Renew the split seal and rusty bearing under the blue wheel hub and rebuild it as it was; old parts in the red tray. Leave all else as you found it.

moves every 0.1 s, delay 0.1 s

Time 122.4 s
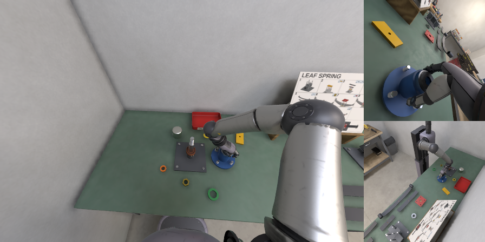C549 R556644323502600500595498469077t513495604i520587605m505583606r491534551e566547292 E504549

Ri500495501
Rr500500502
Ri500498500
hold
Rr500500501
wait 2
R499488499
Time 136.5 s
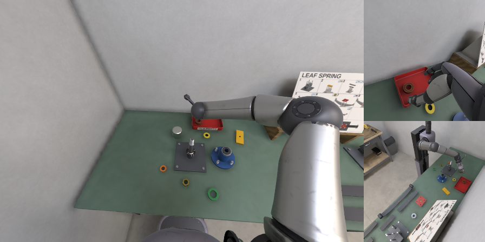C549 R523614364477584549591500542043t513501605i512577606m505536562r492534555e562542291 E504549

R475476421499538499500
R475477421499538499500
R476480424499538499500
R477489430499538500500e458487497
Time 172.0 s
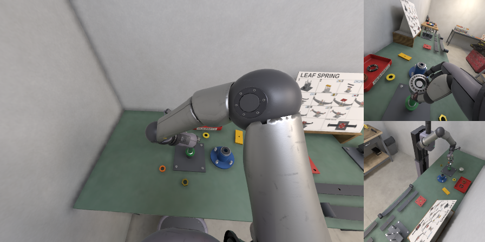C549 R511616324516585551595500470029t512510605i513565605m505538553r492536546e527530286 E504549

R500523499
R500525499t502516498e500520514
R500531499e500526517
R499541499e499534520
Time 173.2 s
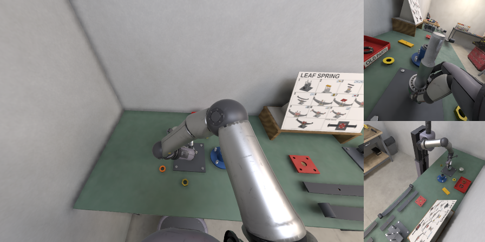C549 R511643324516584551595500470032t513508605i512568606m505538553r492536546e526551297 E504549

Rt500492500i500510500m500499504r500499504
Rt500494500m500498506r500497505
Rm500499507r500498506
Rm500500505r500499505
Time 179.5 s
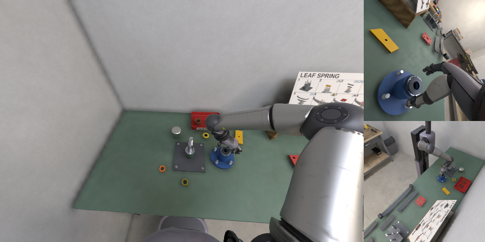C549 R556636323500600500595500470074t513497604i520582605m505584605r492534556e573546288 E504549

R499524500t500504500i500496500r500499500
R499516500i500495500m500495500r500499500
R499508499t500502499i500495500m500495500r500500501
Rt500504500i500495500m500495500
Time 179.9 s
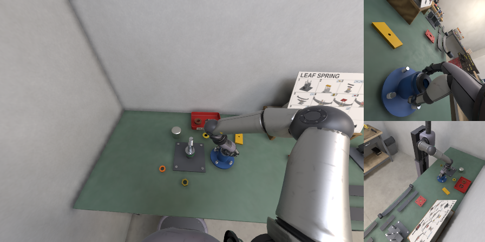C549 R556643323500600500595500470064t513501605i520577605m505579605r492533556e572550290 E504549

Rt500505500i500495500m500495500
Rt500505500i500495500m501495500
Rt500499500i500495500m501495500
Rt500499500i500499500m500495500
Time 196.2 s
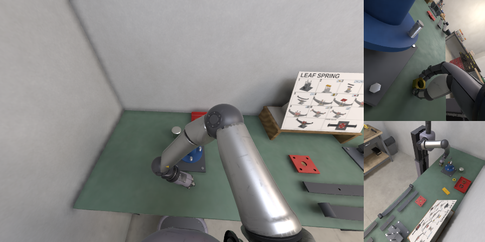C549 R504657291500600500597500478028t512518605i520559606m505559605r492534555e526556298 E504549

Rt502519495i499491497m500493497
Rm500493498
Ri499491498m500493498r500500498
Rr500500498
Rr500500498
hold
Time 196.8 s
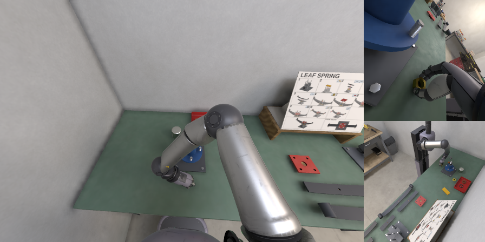C549 R504657291500600500597500478025t512521604i520558606m505558605r492534551e526556298 E504549

Rr500500498
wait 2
R499492500r500501498
R499482500500498500500
R500464500500485500500
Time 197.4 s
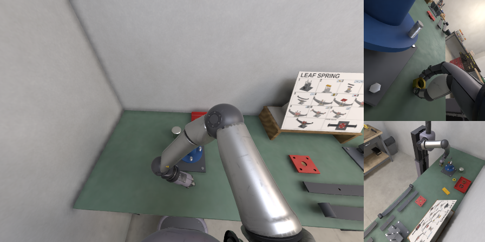C549 R504656291500600500597500478025t512521604i520558606m505558605r492534548e526556298 E504549

R500448500500470500500
R501434503500455500500r500501499
R501428508500447500500
R504428519500441500500
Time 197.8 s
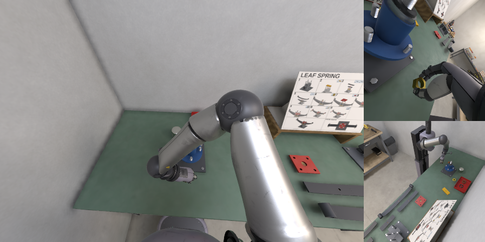C549 R504639292499600500599501513025t512521604i520558606m505558605r492535547e529543294 E504549

R506432532500438499500
R509441547501438499500
R510450557501440499500
R512459563500442499500
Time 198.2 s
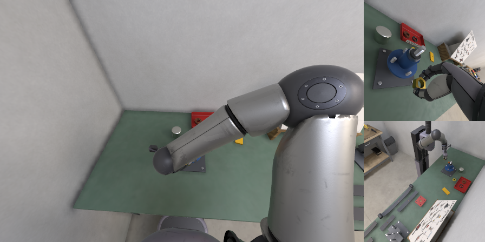C549 R507615306499600500561501579025t513521604i520558606m505558605r492536547e552525282 E504549

R512466563500445499500
R510481550501454500500
R507496533501465500500
R503504516501479500500
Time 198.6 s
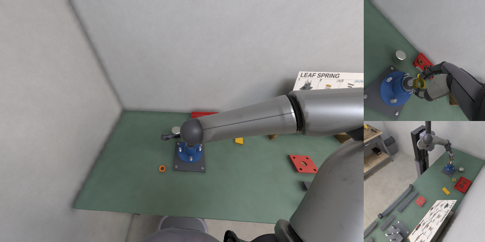C549 R510607322500600500514500599025t513521604i520558606m505558605r492536547e568527277 E504549

hold
hold
hold
hold
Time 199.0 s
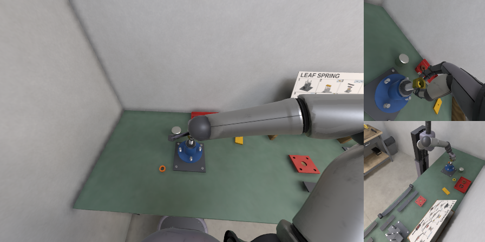C549 R510608325500600500501500600025t513521604i520558606m505558605r492536547e574530276 E504549

hold
hold
hold
hold
R498500500
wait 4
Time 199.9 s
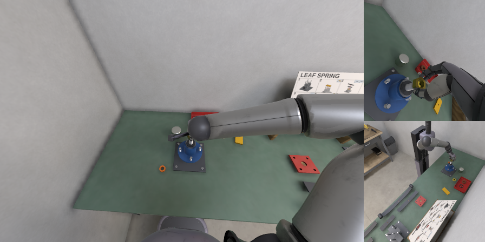C549 R510608325500600500501500600025t513521604i520558606m505558605r492536547e573530277 E504549

R499501500t503524492i499486496m499489496
R499504500t504527490i498485495m499487495
R499508500i498484495
R499511500t504528490
R499517500
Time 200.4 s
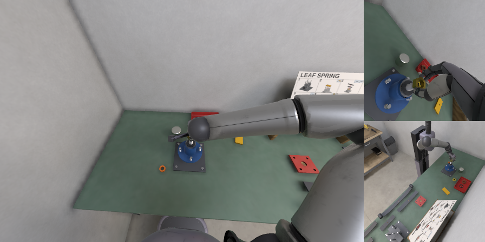C549 R510611325500600500501500600024t513521604i520558605m505558605r492536547e573531278 E504549

R499521500
R498523499
R498520499500501500500
R498513499500510500500
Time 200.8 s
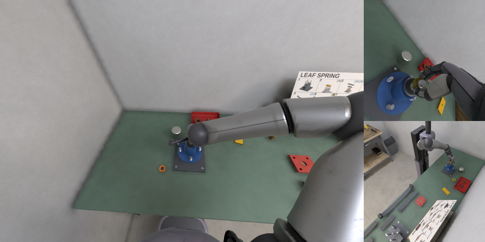C549 R510617325500600500501500600024t513521604i520558605m505558605r492536547e571533280 E504549

R498506499500523500500
R498501499500542500500
R498500499500559500500
R498500499500570499500
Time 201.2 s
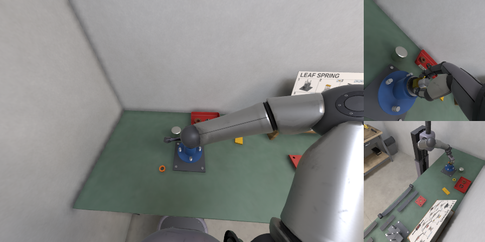C549 R510619326499600500540500592024t512521604i520558605m505558605r492536547e562534286 E504549

R498500499500575499500
R498500499500576499500
R498500499500576500500
R498500498500576500500
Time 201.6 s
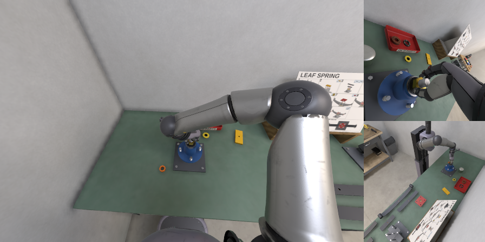C549 R511619326500600500595500530024t512521604i520558605m505558605r492536547e547538292 E504549

R498500498500577500500
R497500498500577500500
R497500499500577500500
R497500499499576500500
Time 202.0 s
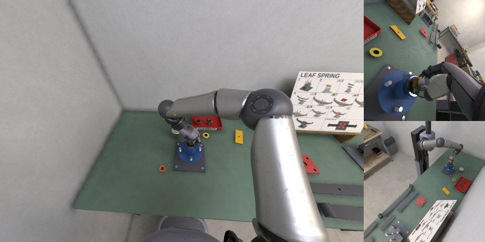C549 R511619325500600501584501445024t513521604i520558605m505558605r492536547e542545296 E504549

R498500499499576500500
R498500499499577500500
R497500499500577500500t502527489e543515499
R498500499500577500500e559522495
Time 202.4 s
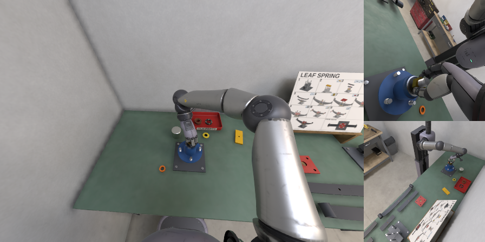C549 R511620325501600501512501401024t514521604i520558605m505558605r492536547e550550297 E504549

R498500500500577501500e568524488
R498499500500577501500e567517480
R498499500500577501500e563508472
R498499500500577501500
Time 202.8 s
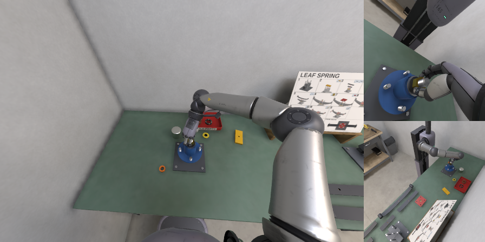C549 R510620325501600501431502427024t513521604i520558605m505558604r492536547e571555292 E504549

R498499500500577501500
R498500500500577501500
R498500500500574501500
R497499499500562502500
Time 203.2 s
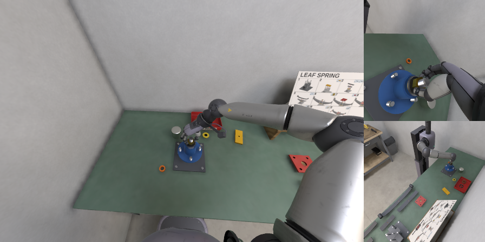C549 R510620326502600500400502496024t513521604i520558605m505558604r492536547e582550284 E504549

R498499500500547502500t501521493i499489497m500491497
R499499500500527501500t501508498i500496499m500497499
R499499500500511500500t502500500i500501500m500501500
R499500500500494500500t502498500i500503500m500502500e505507502
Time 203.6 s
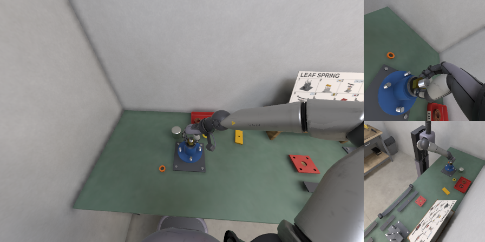C549 R510619325500600500411500546026t511519604i520557605m505558605r492536547e578534276 E504549

R499500500500479500500t502498500i500504500m500503500
R499500500500461500500t501497500i500505500m500504500
R499499501500445500500t501492500i500507500m500507500r500499504
R500499501500434500500t500492500m500505500r500498505
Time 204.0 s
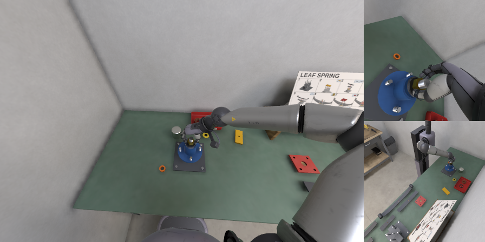C549 R510620325501600500402501520033t513516604i520562605m505562605r492536547e582541279 E504549

R500499500500429501500t500496500r500498507
R499499499500428501500
R498499499500428501500t500501500r500500504
R498499499499428500500t500501500
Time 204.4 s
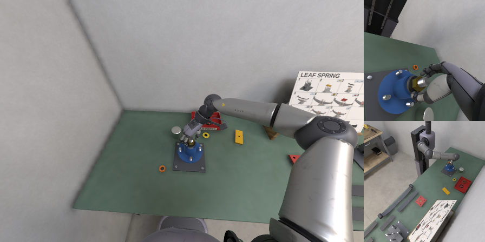C549 R510620325501600501418501443043t513511604i520566605m505566605r492534554e578556288 E504549

R499499498499427500500
R499499498499427500500
R499499498500427500500
R499499499500428499500
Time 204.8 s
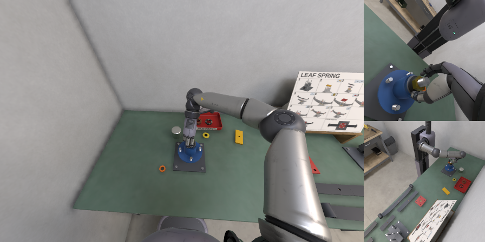C549 R510620325499600500498500400042t513511604i520567605m505566605r492534555e559560298 E504549

R499499499500428499500e460479503
R499499499500428499500e462464496
R500499499500428499500e471461492
R500499499500428500500
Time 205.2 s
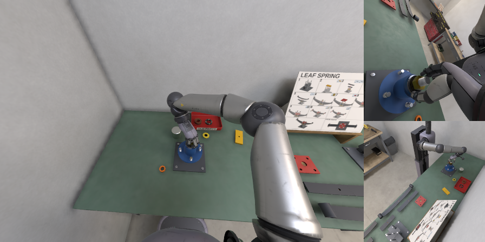C549 R510620325500600501572500431042t513511604i520567605m505566605r492534555e546551298 E504549

R501499499499428500500
R500499499499428500500
R500499499500428500500
R499499499500428500500
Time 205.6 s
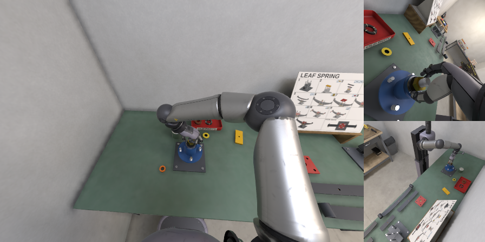C549 R511620325500600500600500497042t513511604i520567605m505566605r492534555e546545296 E504549

R499499499500428500500
R499499499500428499500
R499499499500428500500
R499499498500429500500
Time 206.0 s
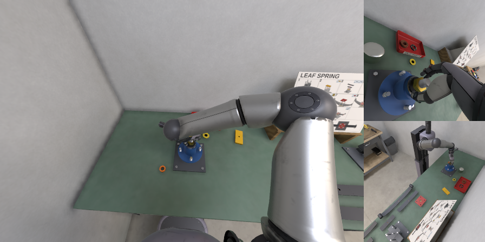C549 R510620326500600500561500579042t513511604i520567605m505566605r492534555e559539290 E504549

R500499498500431500500t500504500i500496500m500497500
R500499498501442500500t500512500i500488500m500489500
R499499499501456500500t500509500i500491500m500491500
R498499500501474500500t500507499i499497499m500497499r500500499
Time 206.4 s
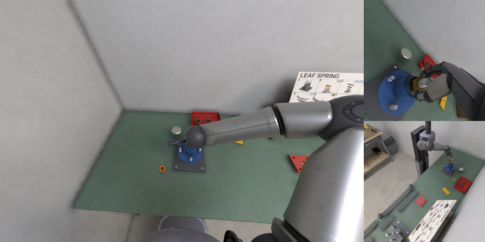C549 R510620325500600500496500600028t513519604i521559606m505560605r492534555e575539283 E504549

Rt501514496i499495498m500495497r500500498
Rt502524492i498490497m500491496
Rt502524492i499489497r500500498
R499499500t502525491i499486496m500488496r500500498
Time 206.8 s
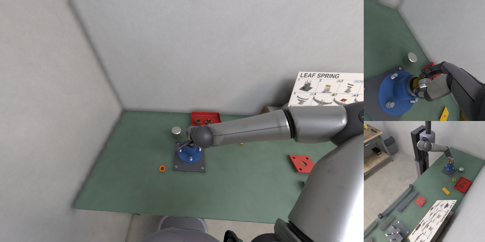C549 R510620325500600501485499599024t513521604i520559605m506558604r492534552e577539281 E504549

Rr500500498
Rm499488497r500500498
Rt502525491m499489497r500500498
R499499500500505500500r500500498
R499499500500515500500
R499500500499530500500r500500498
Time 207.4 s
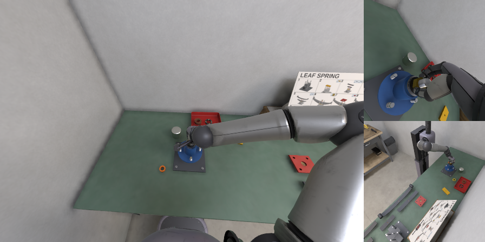C549 R510620325500600500491500600024t513521604i521558605m505558605r492534550e576539282 E504549

R499500500499548500500e463497520
R499500500500561499500
R499500500500569499500r500501499
R499500499501571499500
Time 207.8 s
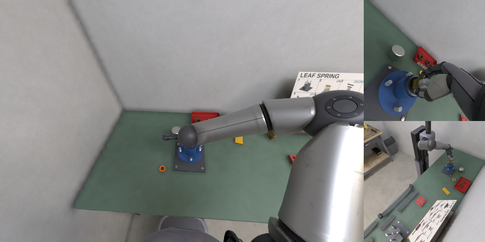C549 R511620326500600500550500586024t512521604i521558605m505558605r492534548e562538289 E504549

R499500499501572500500
R499500499501572500500
R499500499500572500500r500501499
R499499498500572500500
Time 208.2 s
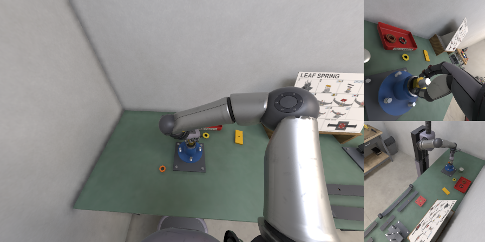C549 R511620326500600500598500520024t512521604i521558605m505558605r492535548e549542294 E504549

R499500498500572500500
R499500498500572500500e487514507
R498500498500572500500
R498499498500572500500
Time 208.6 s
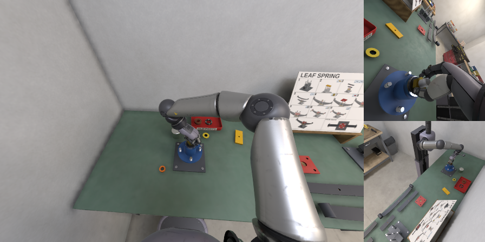C549 R511620325500600500586500450024t512521604i521558605m505558605r492536547e545547297 E504549

R498499499500572500500
R498499499500572500500
R498500499500572500500e538510497
R497500499500573500500e553516493
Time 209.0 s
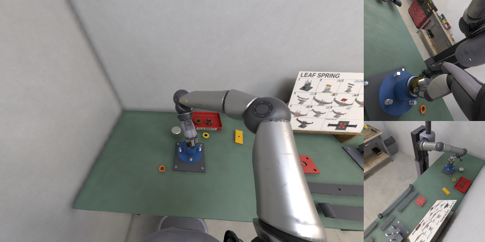C549 R511620325501600500511500401024t513521604i521558605m505558605r492536547e551551298 E504549

R498500499500573500500e561518488
R498499499500573500500e564516481
R498499500501572500500
R497499500501572500500
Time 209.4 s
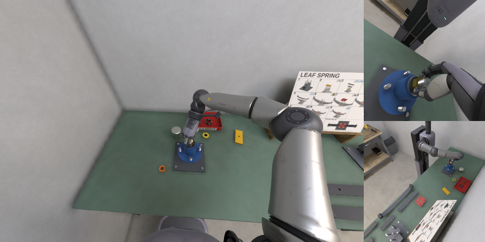C549 R510620325501600500433501426024t513521604i521558605m505558605r492536547e571555293 E504549

R498499500500573500500
R498500500500573501500
R497500500500572501500
R497500500501564501500
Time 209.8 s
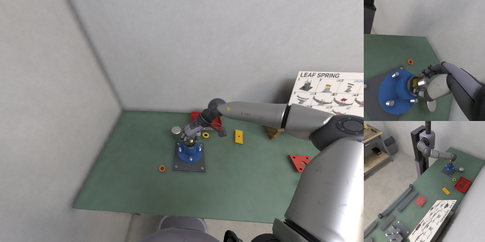C549 R510620325501600500400501500024t513521604i521558605m505558605r492536547e582547282 E504549

R497499500500551501500
R498499500500534501500t501514497i499494499m500494499
Rt501500500i500501500m501500500
R499500501500501500500t501499500i500502500m500501500
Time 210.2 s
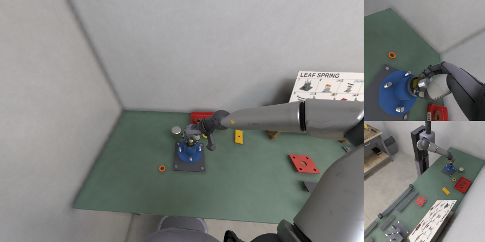C549 R510620325500600500411500546026t512520604i521558605m506558605r492536547e577533276 E504549

R499500500500487500500t501498500i500503500m500503500
R499500500500470500500t501498500i500504500m500504500e523538511
R499500501500453500500t501493499i500507500m500507500r500499502
R500499501500440500500t500492499i500505500r500499504
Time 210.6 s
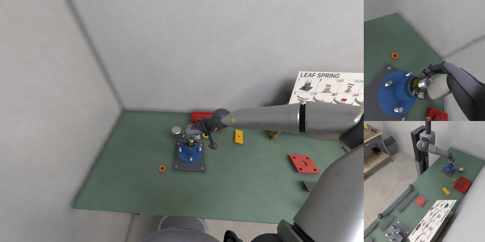C549 R510620325500600500404501528032t513517604i521561605m506562605r492536547e580538278 E504549

R500499501500432500500t500495500r500498505
R499499500500429501500i499501500r500499505
R498499499500428501500t500501501r500499504
R498499498499428501500r500500503
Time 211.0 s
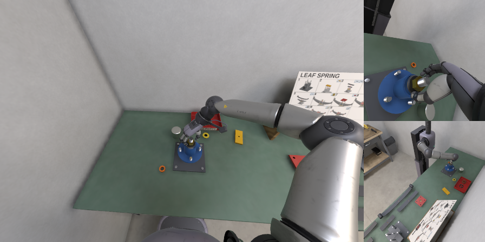C549 R510620326501600501417501444042t513511604i520566605m506566605r492534553e576556290 E504549

R499499498499428500500
R499499498499428500500r500500501
R499499499500428500500i500501501
R499499499500428500500
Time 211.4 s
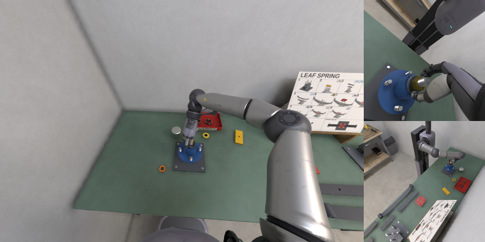C549 R510620325500600500485500401042t513512605i520566605m506566605r492534555e560559298 E504549

R499499499500428499500e460489506
R499499498500428499500e462475500
R499499499500428499500e465464494
R500499499500428499500
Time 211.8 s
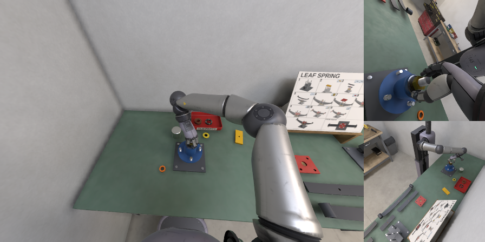C549 R510620325500600501564501423042t513512605i520567606m506566605r492534555e548553299 E504549

R500499499499428499500
R500499499499429500500e500476490
R500499499499429500500
R500499499500429500500
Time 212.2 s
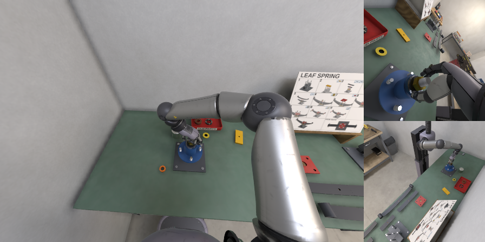C549 R511620326500600500600500495042t513512605i520567606m506566605r492534555e546544295 E504549

R500499498500428500500
R499499499500428500500
R499499499500428500500
R499499499500429500500
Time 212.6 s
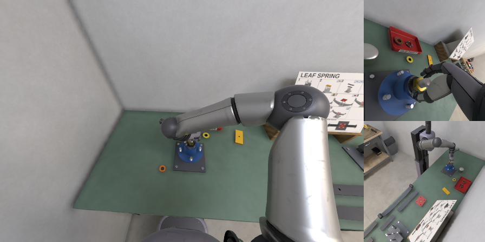C549 R511620326500600500571500570042t513512605i520567606m506566605r492534555e556538291 E504549

R499499499500429500500
R499499498500437500500t500509500i500491500m500492501
R499499498500449500500t500503500i500497500m500498501
R499499499501466500500t501512498i500494499m500495499r500500499
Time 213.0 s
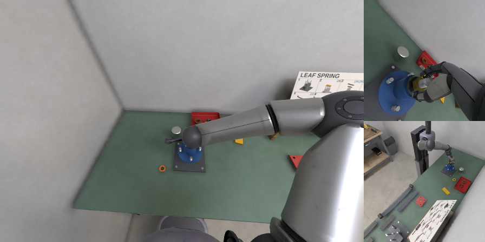C549 R510620325500600500505500600033t513517605i520562606m506562606r492534555e572537283 E504549

R499499500501482500500t500505500i500493500m500495500r500500501
Ri500494500
Rt499497500i500501500m500496500r500500501
Rt500508498i499496498m500497498r500500499
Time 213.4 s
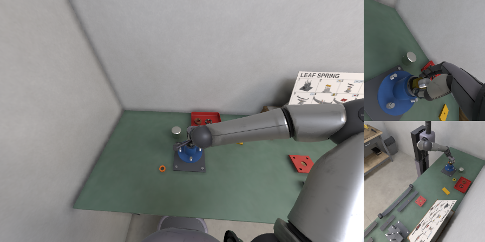C549 R510620325500600501488499599027t513519605i520559606m506559606r492534556e576538281 E504549

R499500499t501519494i499490497m499493497r500500497
R499500499t503529490i498485496m499489495
hold
R499499500500502500500i498485496m500488495r500500498
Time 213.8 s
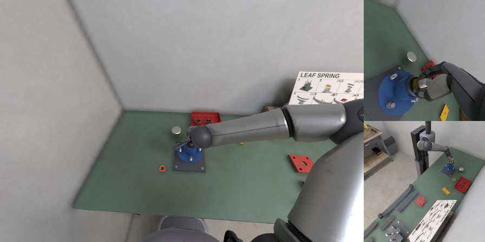C549 R510620325500600500489500599024t513521604i520558605m505558605r492534553e576538281 E504549

R499499500500510500500r500500498
R499500500500521500500r500500498e485500510
R499500500500539499500
R499500500500554500500m499488496r500500498
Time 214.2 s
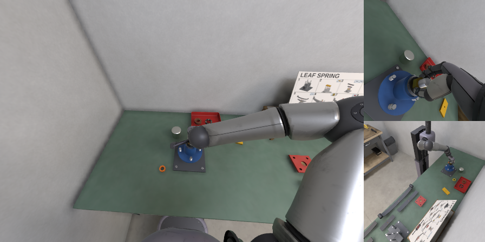C549 R510620325500600500503500600024t513521604i520558605m506558605r492534551e574538283 E504549

R499500500500565499500
R499500500500570500500
R499500499500571499500t503527490r500501498
R499500499500572500500
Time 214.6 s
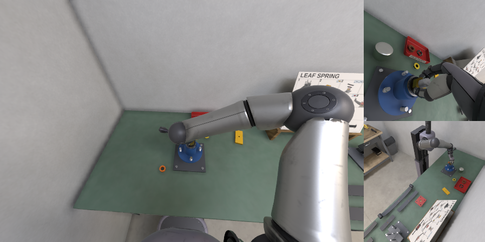C549 R511620326500600500576500565024t512521604i519558605m505558605r492534549e555538291 E504549

R499500499500572499500
R499500498500572500500
R499500498500571500500r500501499
R498500498500571500500
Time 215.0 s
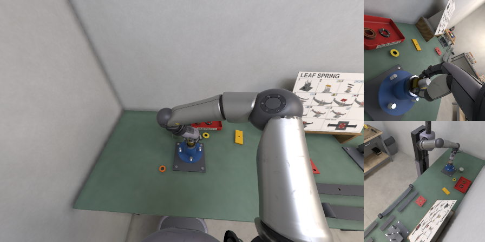C549 R511620325500600500600500497024t512521604i520558605m505558605r492535548e547543295 E504549

R498500498500571500500
R498500498500572500500
R498500499500572500500
R498500499500572500500
